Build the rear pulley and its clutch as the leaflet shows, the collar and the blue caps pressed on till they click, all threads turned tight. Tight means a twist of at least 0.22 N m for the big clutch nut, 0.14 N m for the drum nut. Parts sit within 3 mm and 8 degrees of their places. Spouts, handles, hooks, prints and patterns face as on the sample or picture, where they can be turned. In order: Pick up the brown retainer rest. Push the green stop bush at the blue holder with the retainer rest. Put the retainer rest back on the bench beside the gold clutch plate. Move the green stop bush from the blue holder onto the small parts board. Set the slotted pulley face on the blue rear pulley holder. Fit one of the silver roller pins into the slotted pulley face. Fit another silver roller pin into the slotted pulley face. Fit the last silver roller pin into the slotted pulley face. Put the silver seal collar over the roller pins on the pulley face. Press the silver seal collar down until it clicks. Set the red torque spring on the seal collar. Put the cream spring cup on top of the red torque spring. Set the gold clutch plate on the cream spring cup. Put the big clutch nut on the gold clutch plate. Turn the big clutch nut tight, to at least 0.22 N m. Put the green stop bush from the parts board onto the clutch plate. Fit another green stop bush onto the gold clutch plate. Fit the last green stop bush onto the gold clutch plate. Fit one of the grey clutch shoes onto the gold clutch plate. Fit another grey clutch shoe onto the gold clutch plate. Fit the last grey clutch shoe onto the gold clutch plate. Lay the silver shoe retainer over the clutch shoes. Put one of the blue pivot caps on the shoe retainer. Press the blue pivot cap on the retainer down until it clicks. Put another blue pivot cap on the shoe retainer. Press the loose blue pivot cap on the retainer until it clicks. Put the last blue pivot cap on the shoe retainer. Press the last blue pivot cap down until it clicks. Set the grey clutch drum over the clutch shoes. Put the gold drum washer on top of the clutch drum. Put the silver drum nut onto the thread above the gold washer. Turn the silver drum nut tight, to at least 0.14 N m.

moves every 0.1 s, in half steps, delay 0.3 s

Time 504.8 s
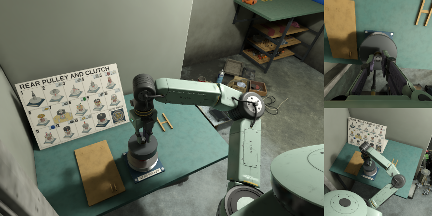C546 R494670376500600500594500535019e582629381

R502498501500538500500e499502502
R502498501500534500500e496512507
R502498501500534500500
R500498500501540498500e499490496
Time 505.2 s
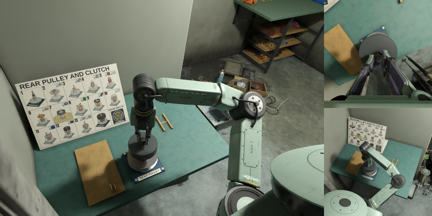C546 R494670376500600500600500490019e583628381

R500498500501566498500e498498499
R502498501500582500500e501494496
R502498501500558500500
R502498501500520500500
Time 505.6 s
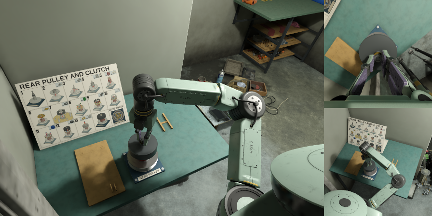C546 R494670376500600500590500455019e582628381

hold
hold
R502498501500500500510
R502500501500500500509
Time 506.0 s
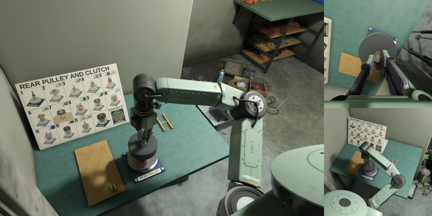C546 R494670376500600500575500434019e583627380

hold
R500500500500492500500
R498500501500454500500
R498500499500414500500
R500502500500396500500e486548525
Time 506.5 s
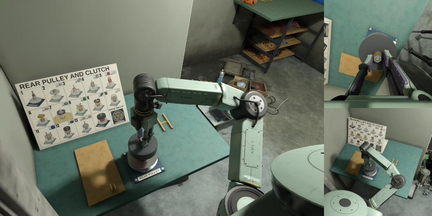C546 R494670376500600500575500434028e583627380

R500500500500396500500
R500500500500396500500e488526513
R500500500500396500500e494510505
R500500500500396500500e501496498
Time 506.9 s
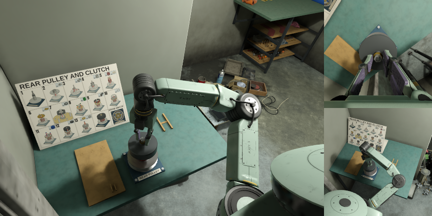C546 R494670376500600500600500492028e580636385

R500500500500396500500e501496498
R500500500499394502500e502498499
R500500500499394502500e499506502
R500500500500394500500e499504502
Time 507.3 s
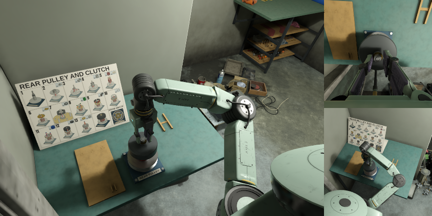C546 R494670376500600500569500573028e579637386

R500500500500394500500e501496498
R500500500500394500500e500500500
R500500500499394502500e502496499
R500500500499396502500e499504502
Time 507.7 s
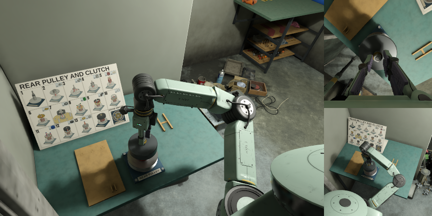C546 R494670376500600499505501600028e579637386

R500500500500394500500e500500500
R500500500500394500500e500500500
R500498500499394502500e502498499
R500500500499394502500e499504502
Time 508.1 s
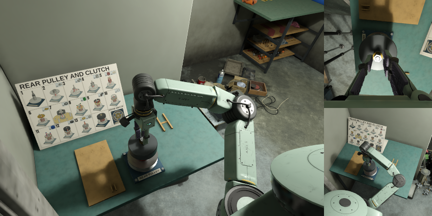C546 R494670376500600499432500573028e579637386

R500500500500392500500e499502502
R500500500500394500500e501496498
R500500500500394500500e500500500
R500500500499394502500e503494497
